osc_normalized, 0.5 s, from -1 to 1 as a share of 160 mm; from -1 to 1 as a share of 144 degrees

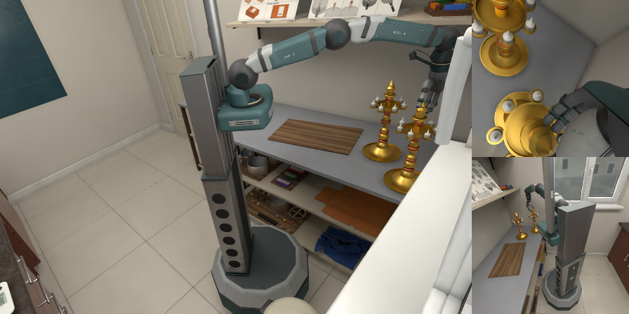R 704 29 354, -44 -40 -80, 59 54 -60, 45, tips 15 17 124, 22 77 125, 4 77 125. Base. Camera 244 -1036 865, -21 82 -53, 98 15 -15

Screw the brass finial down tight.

[-0.028, 0.000, 0.004, -0.001, -0.001, 0.436, 0.05, 0.000, 0.000, 0.000, 0.000, 0.000, 0.000, 0.000, 0.000, 0.000, 0.000, 0.000, 0.000]
